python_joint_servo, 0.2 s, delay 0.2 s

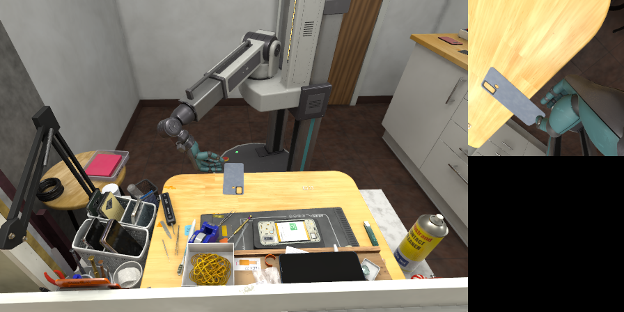R joints -40 80 147 34 -101 52, 360 466 11, -94 24 -23, 24 1 -97, 25, tips 15 27 122, 21 67 123, 4 68 123, -13 68 119, -27 70 108. Torso joints 556. Camera 505 1200 683, -20 -74 -64, -96 27 0
arm.servo_j([-0.707, 1.391, 0.147, 0.591, -1.761, 0.916])
arm.gripper.move(0.025)
arm.move_thumb(0.015, 0.027, 0.122)
arm.move_index(0.021, 0.067, 0.123)
arm.move_middle(0.004, 0.068, 0.123)
arm.move_ring(-0.013, 0.068, 0.119)
arm.move_little(-0.027, 0.070, 0.108)
torso.move(0.556)

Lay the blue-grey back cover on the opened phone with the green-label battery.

arm.servo_j([-0.749, 1.385, 0.130, 0.603, -1.729, 0.947])
arm.move_little(-0.027, 0.069, 0.108)
